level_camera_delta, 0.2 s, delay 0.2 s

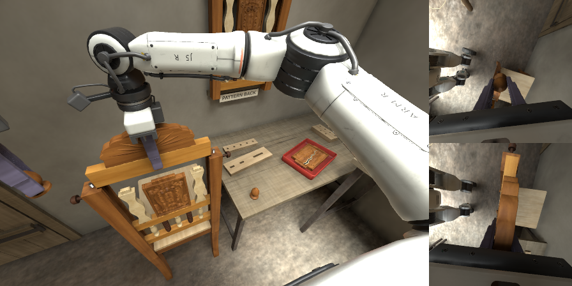R -156 315 286, 0 100 0, -38 0 92, 23. L -388 282 192, 1 100 0, -76 1 65, 35. Base. Head -20 41. Camera 695, 0 66 75, 100 0 0

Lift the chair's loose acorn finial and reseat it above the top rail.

R501507500500501500490 L500500500500500500489 B500500500
